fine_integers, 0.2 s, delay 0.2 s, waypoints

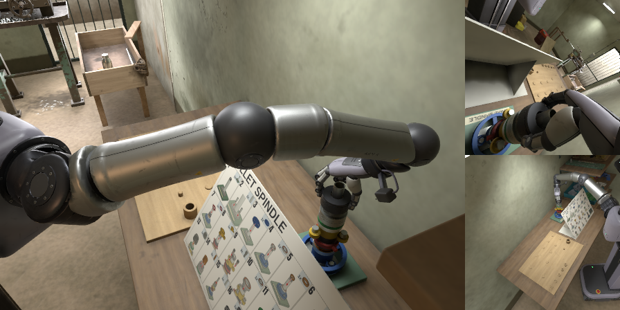R 421 -487 228, 0 0 -100, 13 99 0, 53, tips 12 5 105, 20 71 105, 6 71 105, -8 36 47. Base. Camera -101 -566 730, 66 42 -62, 53 -85 -1
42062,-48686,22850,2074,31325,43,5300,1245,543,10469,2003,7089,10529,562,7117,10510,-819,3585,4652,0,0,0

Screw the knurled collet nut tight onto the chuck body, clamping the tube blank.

42120,-48720,22416,2072,31402,-1,3833,1349,1890,10480,1984,6430,10465,552,6361,10343,-815,3495,4727,-42,-21,-5
